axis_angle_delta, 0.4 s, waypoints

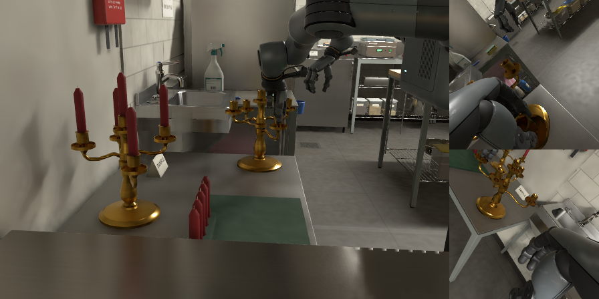R 265 -648 1026, 0 -1 -100, 91 42 -1, 38, tips 17 19 123, 26 74 125, 6 74 124, -13 40 66. L 442 -206 1002, -2 -1 -100, 13 99 -1, 20, tips 18 -28 123, 25 -65 124, 6 -65 124, -13 -42 57. Base. Camera 510 1034 1280, 8 -95 -30, -100 -8 1

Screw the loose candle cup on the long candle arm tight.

right position: 0.1 -0.1 -0.1; rotation: 0.55 0.83 0.09 0.1; gripper: 3.8; thumb: 0.0 0.0 0.0; index: 0.0 0.0 0.0; middle: 0.0 0.0 0.0; ring: 0.0 0.1 0.0
left position: 0.2 -0.1 0.0; rotation: 0.01 0.01 -1.00 37.6; gripper: 0.6; thumb: 0.1 -1.5 -0.4; index: -0.1 0.6 -0.2; middle: 0.0 0.7 -0.3; ring: 0.0 0.1 0.0
base: 0.0 0.0 0.0
